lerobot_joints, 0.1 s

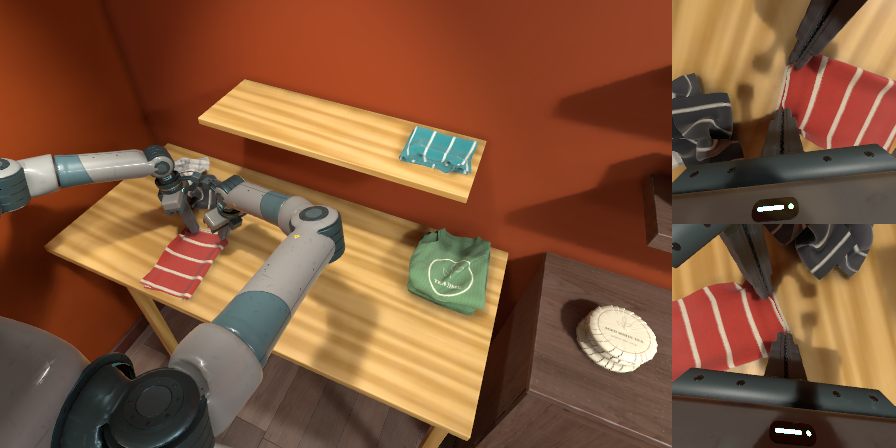R joints 79 16 -102 75 -96 49 5, 712 35 22, 18 36 -92, 84 -54 -5, 3. L joints 78 24 -97 69 89 -69 -26, 719 133 21, 1 -14 -99, -95 -32 4, 2. Torso joints 741. Base. Camera -31 -462 983, 66 13 -74, 21 -98 2
{"right_j1.pos": 78.6, "right_j2.pos": 15.7, "right_j3.pos": -101.8, "right_j4.pos": 75.2, "right_j5.pos": -96.5, "right_j6.pos": 49.5, "right_j7.pos": 4.7, "right_grip.pos": 2, "left_j1.pos": 78.1, "left_j2.pos": 24.0, "left_j3.pos": -96.8, "left_j4.pos": 69.1, "left_j5.pos": 89.3, "left_j6.pos": -69.0, "left_j7.pos": -26.1, "left_grip.pos": 2, "t1.pos": 740.7, "forward.pos": 0.0, "left.pos": 0.0, "turn_left.pos": 0.0}

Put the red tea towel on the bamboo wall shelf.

{"right_j1.pos": 78.5, "right_j2.pos": 15.7, "right_j3.pos": -101.8, "right_j4.pos": 75.2, "right_j5.pos": -96.5, "right_j6.pos": 49.4, "right_j7.pos": 4.8, "right_grip.pos": 0, "left_j1.pos": 78.4, "left_j2.pos": 23.2, "left_j3.pos": -97.0, "left_j4.pos": 67.6, "left_j5.pos": 89.8, "left_j6.pos": -70.2, "left_j7.pos": -27.8, "left_grip.pos": 33, "t1.pos": 740.7, "forward.pos": 0.0, "left.pos": -0.1, "turn_left.pos": 0.0}
